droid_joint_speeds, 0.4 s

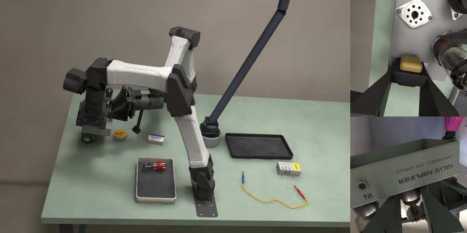R joints 63 20 123 -53 140 -14, 399 69 157, 97 23 1, -22 95 -22, 32. L joints 17 23 71 76 80 106, 444 110 159, 10 -21 -97, -99 1 -11, 42. Camera 341 1221 931, -13 -82 -55, -99 8 11

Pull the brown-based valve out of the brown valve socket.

[-0.01, 0.00, 0.00, 0.00, -0.02, 0.08, 0.71, 0.00, 0.00, 0.00, 0.00, 0.02, 0.00, 0.58]
